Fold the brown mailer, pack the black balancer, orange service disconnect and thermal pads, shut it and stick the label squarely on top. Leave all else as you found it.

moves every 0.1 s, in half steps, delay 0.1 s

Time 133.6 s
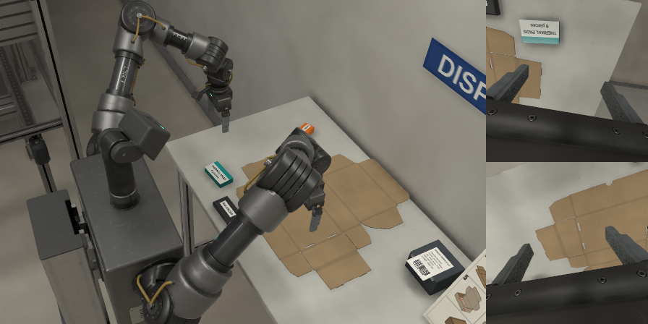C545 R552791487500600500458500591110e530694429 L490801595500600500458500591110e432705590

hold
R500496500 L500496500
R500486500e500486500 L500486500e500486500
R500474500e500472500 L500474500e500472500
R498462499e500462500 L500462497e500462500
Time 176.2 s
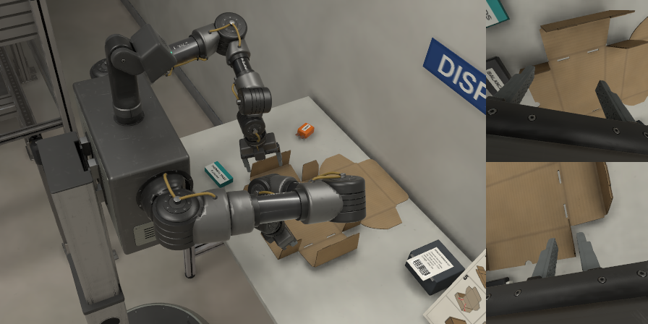C545 R548823490545584531548507412030e566732450 L529814554526596510595473512094e499719598

L491508485494456489500e526488454
L497504497497482497500
hold
L499500502500500500500
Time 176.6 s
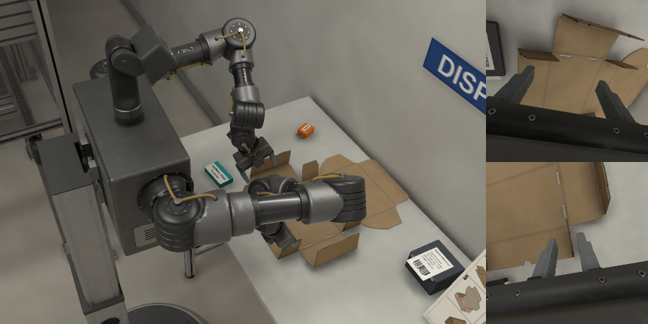C545 R548824490545584531547507412030e566731451 L527816550531594516583465544094e504717590

hold
hold
hold
hold
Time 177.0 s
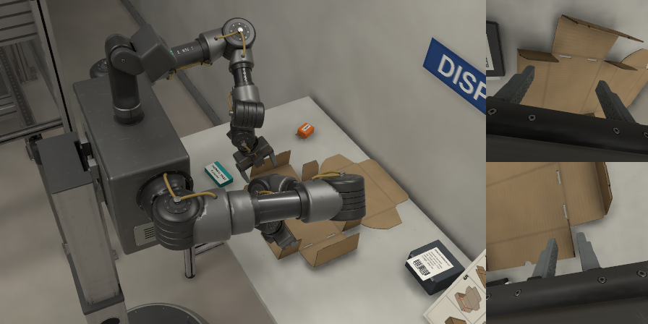C545 R548824490545584531547507412030e566731451 L527816550531594516583465544094e504717589

R491540501500502500494 L495500502500502500500
R485574500500504500492 L490500502
R490566498e495568485 L493502501
R497538497e500538478
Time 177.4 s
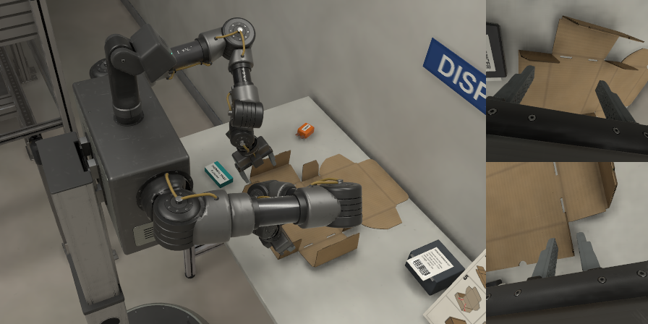C545 R546832490546584530546507411030e565739451 L526816550531594516583465544094e504717590

R499516497e503516484
Re503504493 L498498499
hold
R499500502500500500478
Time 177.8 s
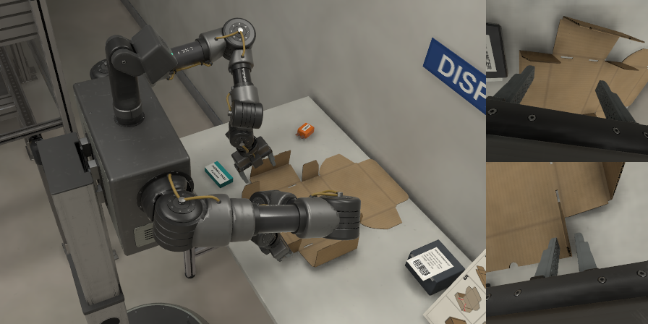C545 R546837490546584530546507411022e565745448 L525816550531594516583465544094e504717590

hold
hold
hold
R500498500499500502500
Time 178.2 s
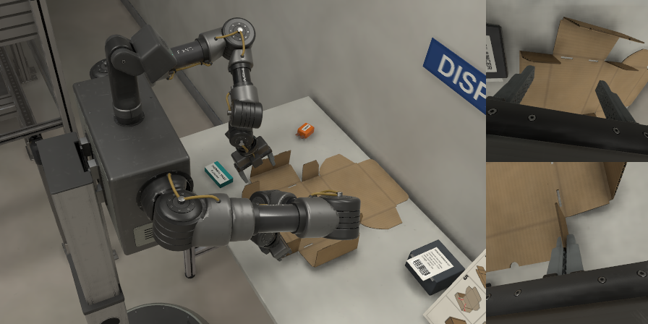C545 R546837490546584530546507411002e565745448 L525816550531594516583465544094e504717590

R504494502488500512500
R507488505478500526500
R507484505471500544500
R502482501467500558500e514438467
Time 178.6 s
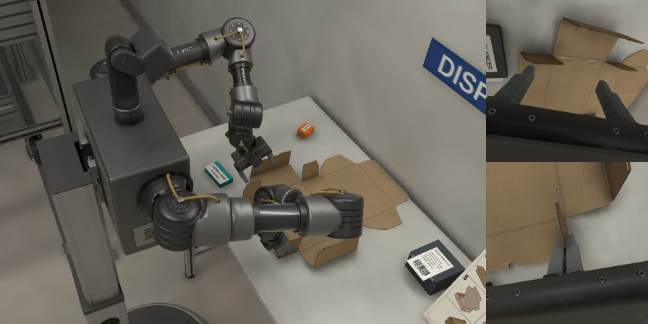C545 R547835490538590523546504411002e566739446 L525816550531594516583465544094e504717590

R494484498466500564500
R487488495466500566500
R484494491465500568500
R484498491466502566500
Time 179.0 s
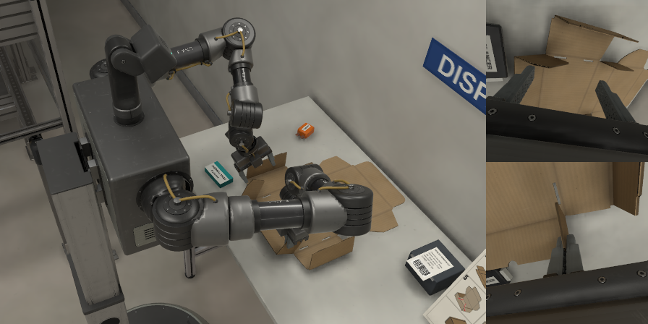C545 R547832490495600500545502411002e568730442 L525816550531594516583465544094e504717590

R488506493468502560500
R488510493469500552500
R489512495477500540500
R491512496485500526500
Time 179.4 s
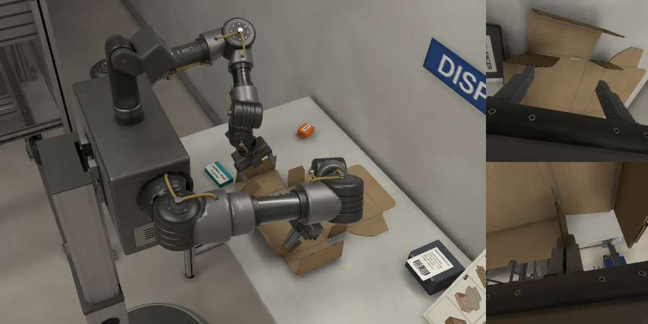C545 R545831489453586479543502410002e565734455 L525816550531594516583465544094e504717590

hold
R495510496497498503500
hold
hold
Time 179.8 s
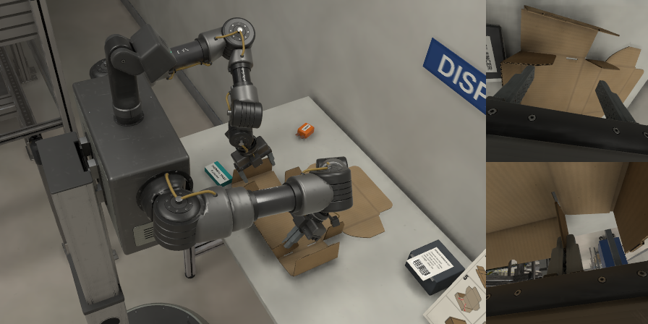C545 R544831489443578474543501410002e561737463 L525816550531594516583465544094e504717590

L504520502499502502500
L504538502
L502538501500502500500
L500524500
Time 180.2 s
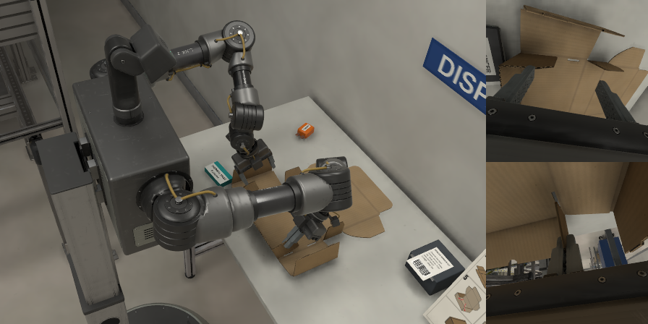C545 R544831489443578474543501410002e561737463 L525820551530594516584466543094e503721590

L498512499
R495508496498500499514
hold
hold
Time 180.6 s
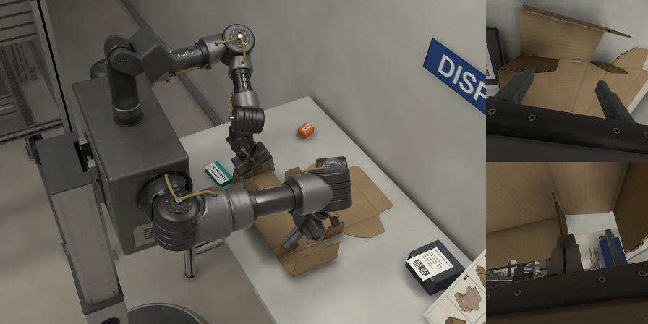C545 R544831489443578474543501410002e561737463 L525822550530594515584466542092e503723590

hold
R503496499500500500507
R513468505502500496500 L513514505
R527440514506500492500 L524518510
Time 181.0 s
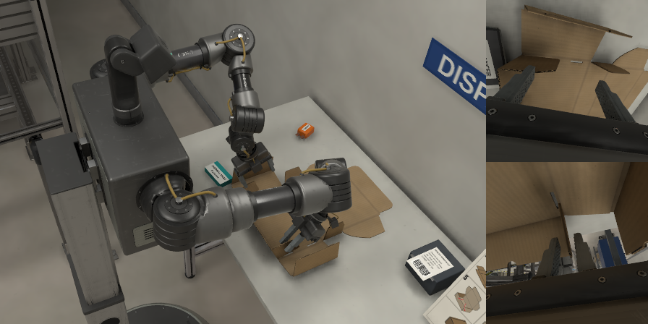C545 R544832489443578474543501410023e561738463 L525822550529594515584467542093e503723591

R551446524514500478500 L528522512
R574466536521498465505 L528522512
R587480541525498461500 L519518506
R591490543524500463500e509464478
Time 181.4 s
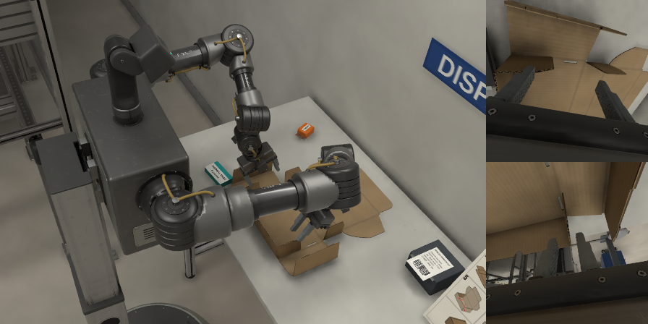C545 R554822494457588481544503410028e564727458 L530824553529594515585467542093e502724592

R588500544523500466500
R587506545522502468500
R585516547521502472500
R578522542519502475503
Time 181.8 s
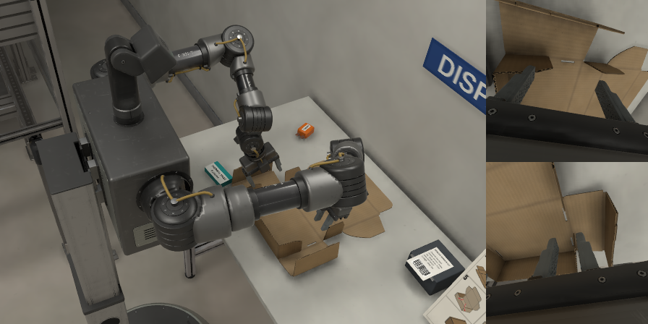C545 R571821502478597495545506411028e565722455 L531824553530594515584467542093e502725592

R549518527511502483500
R518506510
hold
hold
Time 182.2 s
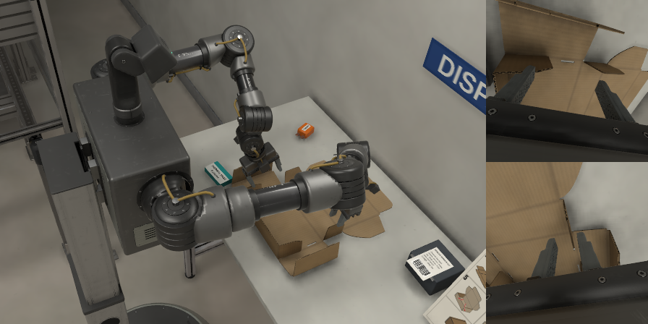C545 R584824509493600506545508411031e565725456 L532824553530594515584467542093e502725592

R500502500
hold
hold
hold
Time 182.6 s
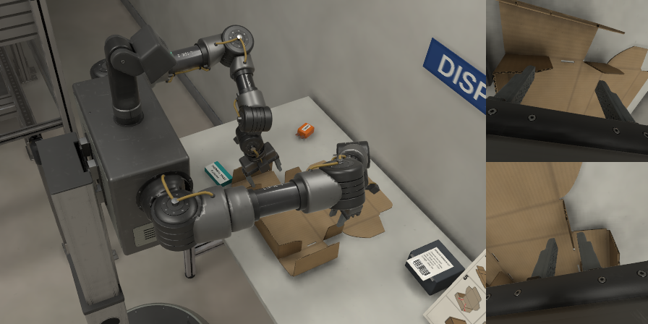C545 R584824509493600506545508411031e565725455 L531824553530594515584466542093e502725592

hold
R508538506497498507493
R515574511494498515491
R513568510493498512500
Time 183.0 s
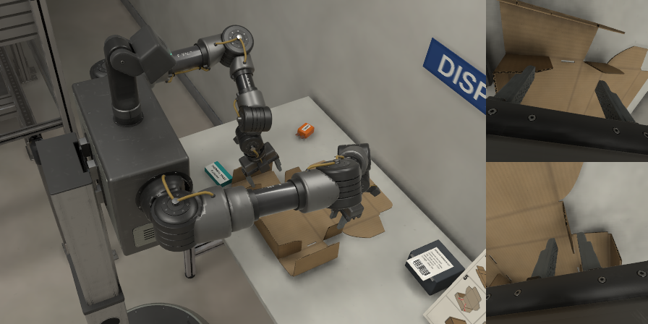C545 R585829509489599504545509411031e564727458 L531824553530594516584466542093e502725592

R510538508493498506500
R505516504495500502500
R500504500497500501478
hold
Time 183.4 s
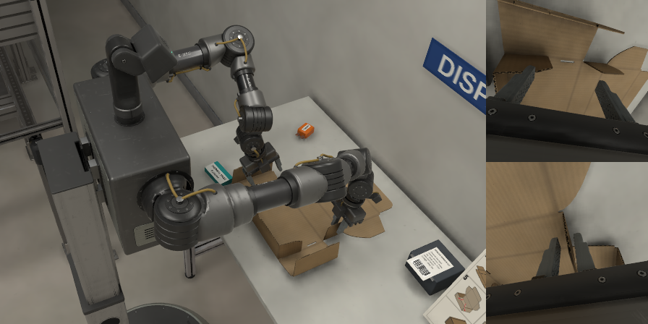C545 R587837511484599500545507411015e558738470 L532824553530594515584466542093e502725592

hold
hold
R498502499502500496500
R494498498505500483500e531488448
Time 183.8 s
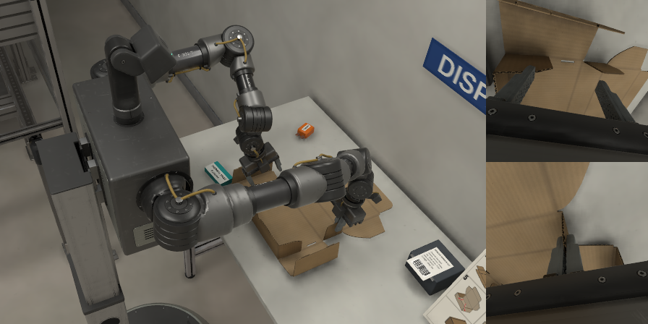C545 R586837511484599500545507411002e557738471 L531824553530594515584466542093e502725592

R489492495510500467500
R482490492514500456500e540490395
R476488490520502448500e531504400
R474490489523504440500e518516427
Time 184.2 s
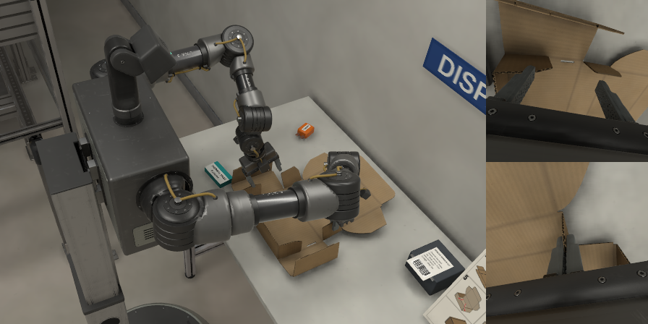C545 R583834510512599507546501411002e564734455 L531824553530594515584467542093e502725592

R470492489524506434500
R468496489523506436500
R469500487523506440500
R473502491520506452500
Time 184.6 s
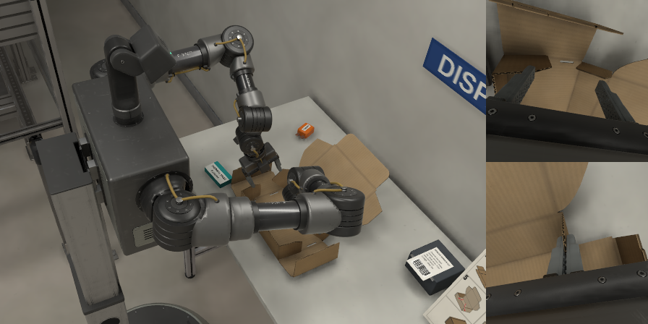C545 R578831507552583519542495409002e566739447 L531824553530594515584466542093e502725592

R483504495513504469500e478548543
R489504500509502484500e484526532
R496504500505500493500
hold
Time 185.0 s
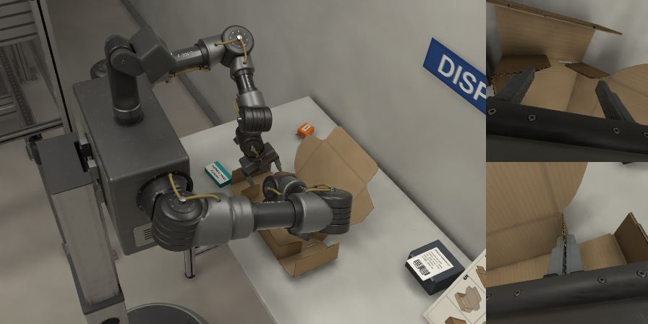C545 R574831506572564525537494407002e562748455 L531825553530594515584466542093e502725592

R499504502
hold
L500512500498500506500
L502516501491500516497
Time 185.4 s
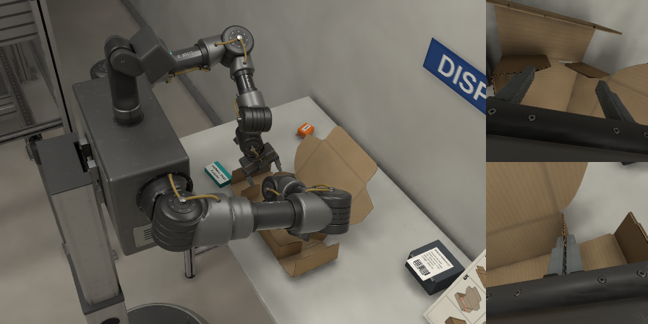C545 R573831506573564525537494407002e562749456 L531825553530594515584467542093e503725592

L504520502489500521500
L501522503490500519500e495510507
L500518500493500512500e498506506
R499504502502500501514 L500514500496500505500
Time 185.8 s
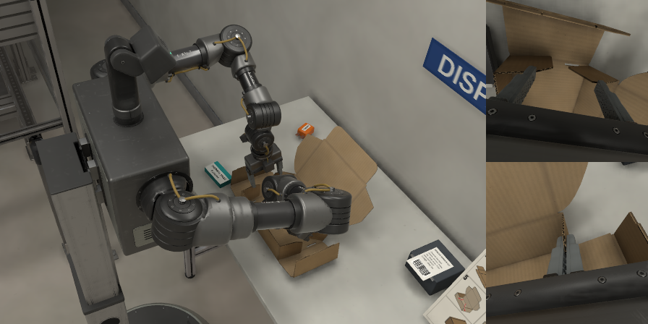C545 R573831506573564525537494407002e562749456 L532827553516598509588482544090e501726594

hold
hold
hold
R502500501500500500504 L499514502498500504497
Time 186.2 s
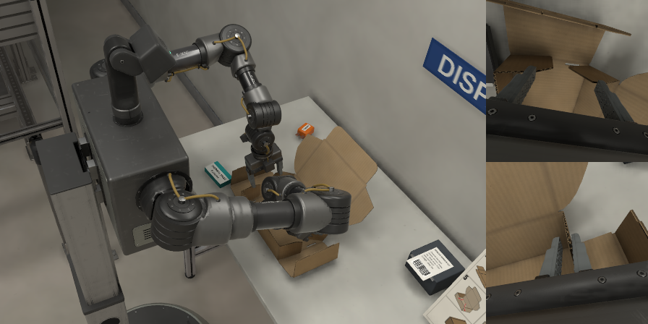C545 R573832506573564525537494407016e561749456 L532827553516598508588482544090e501726595

R503480497497496512500 L496514500498500506500
R501448492493492532514 L490516498496500509484
R489434474496488542500 L487518495495500511500
R469442450499486543532 L488518493493502512485
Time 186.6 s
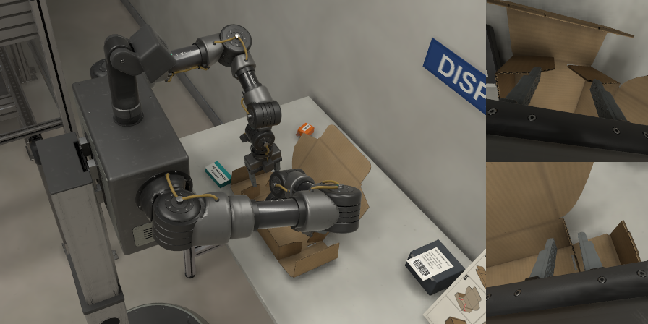C545 R573824504562574526541498409034e565740450 L531827553514599508588484544074e501726594

R467464430502486553500 L488520493491502516500
R479482422502490566540 L490516493490500518489
R487510438510488569536 L490520493489500521500
R488538460520486565533 L492516494485502524493
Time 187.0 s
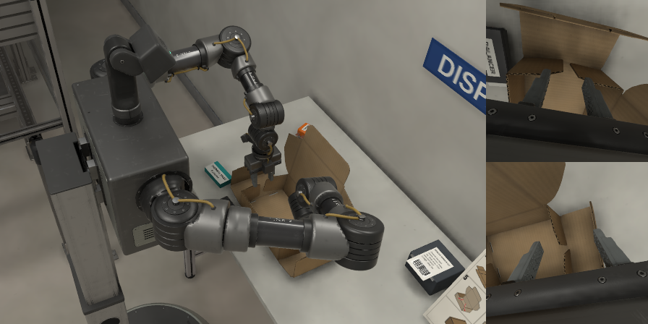C545 R567818490525592531545517413084e569728419 L528829551504600502590495544049e501727595

R491566479524490551500 L493518495489500521500
R499582493521494533500e483560463 L499514497495496513500
R501570498512496518500e490548492 L502514496497494507500
R502534501e496526500 L502514496
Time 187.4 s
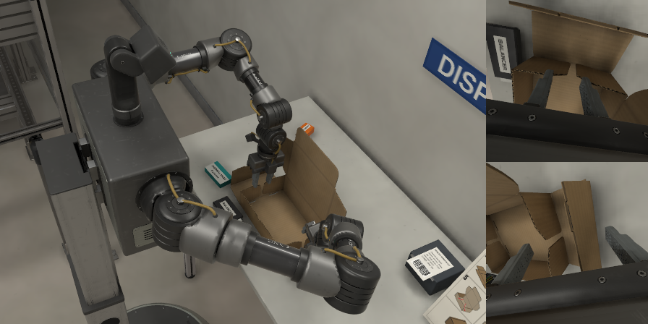C545 R565832485493589545541544420110e564739400 L528829550492600496589509545041e501729594

Re498508499 L503514499497498501500
hold
hold
R504502502
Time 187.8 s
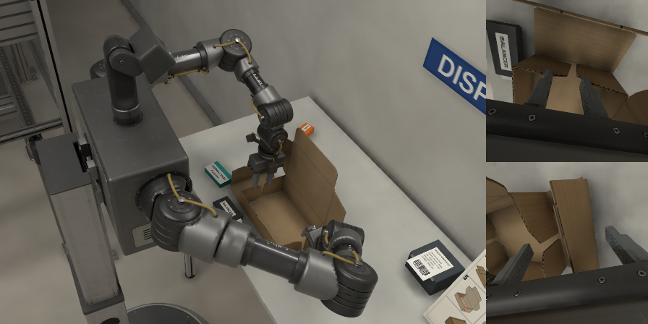C545 R565834485491588546541545421110e564742400 L528829549491599495588510546041e501729594

hold
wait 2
R505502504
hold
hold
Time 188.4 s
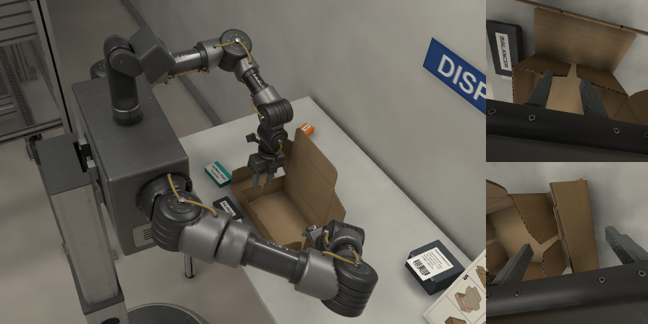C545 R565834486492588546541545421110e564742400 L528829549491599495588510546041e501729594

R501504503
R495516513501498503500
R490524524502498505500
R492514525
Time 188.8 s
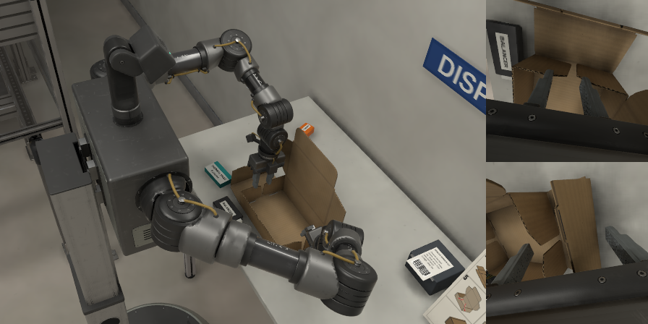C545 R565836487491588547541546421110e564743401 L528829549491599495588510546041e501729594

R494496519
R494476515502502496500 L501514503
R493462517505504493500
R491460522508508490500
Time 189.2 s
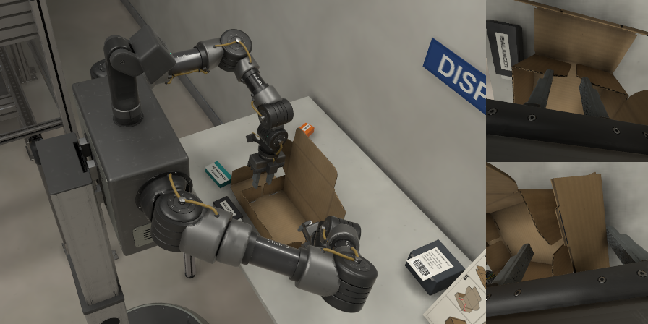C545 R563835491490588547541547422110e564744404 L528829549491599495588511546041e501729594

R489464526511510489500
R487466531514510488500e499496493
R486470533514510487500
R485476535516510487500
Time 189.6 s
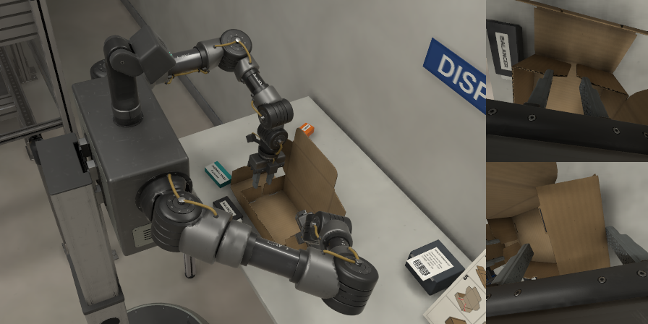C545 R560826496503584555540549423110e564742402 L528829549491599495588510546041e501730594

R485480535515512489488
R487488531515510491500
R488494528514508493500
R493498517510504498500
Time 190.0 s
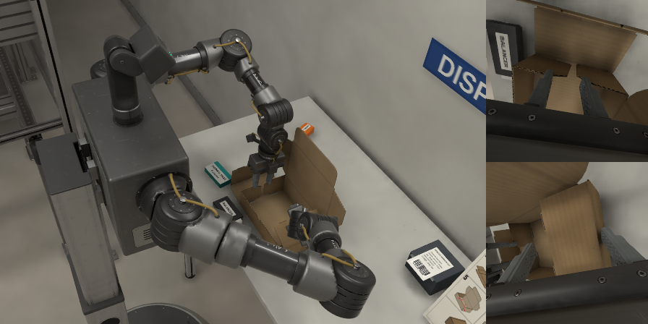C545 R557822503515577563539554425098e563745402 L528829549491599495588510546041e501729594

hold
R501502503
hold
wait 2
R508508497501500498491
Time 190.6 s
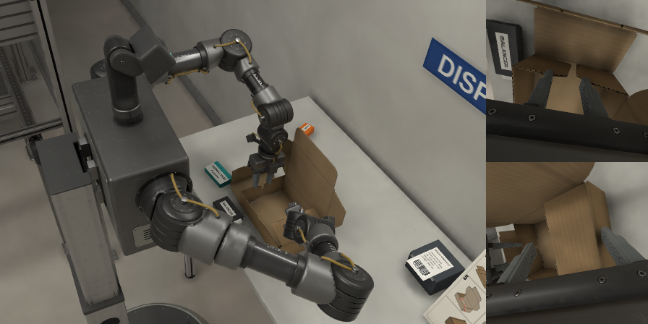C545 R556822504516575565539556427098e563748401 L528829549491599495588511546041e501729594

R513514490501502498470
R513516486497502497500
R508516490493500495460
R503516499482498492471
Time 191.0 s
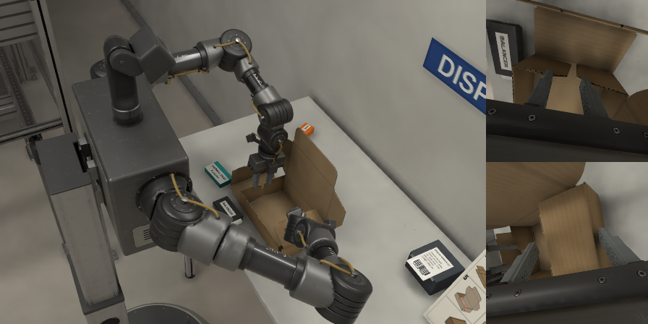C545 R557824501518575564539555426084e562749399 L528829549491599495588510546041e501730594

R500516504471500486485
R501516509467500482500e528466603
R501520507463500480496e523464627
R503526503460500481500e513474634
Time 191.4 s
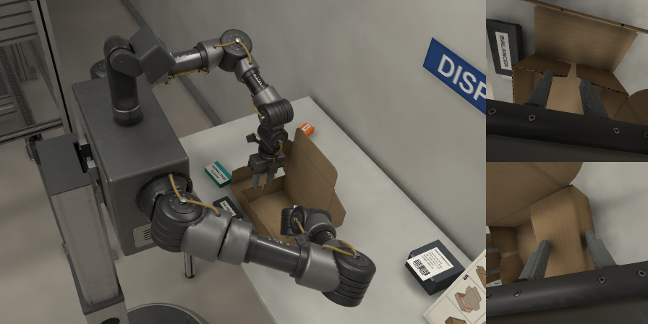C545 R557827501524582553543540419055e566745412 L528829549491599495588510546041e501730594

R503532503462500482495e501490631
R506530500468502482500e492496616
R507532499474502485493
R508534497484500491500
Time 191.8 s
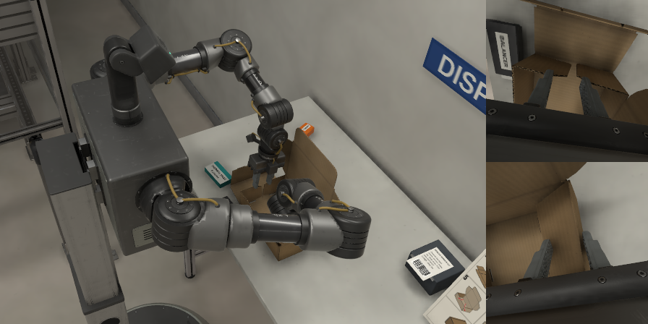C545 R557832501535589530547511412046e567742438 L528829549491599495588510546041e501730594

R505534493494500498490
R508530492500500500491
R505530493499500502490
R508524490497500501492
